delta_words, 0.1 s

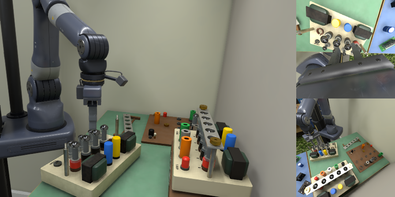R -148 272 619, 0 100 0, 20 0 -98, 37. Base. Camera 1255, 2 29 96, 100 -7 0

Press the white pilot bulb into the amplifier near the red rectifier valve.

R right 33 down 11 away 42 cw 9 B500500500
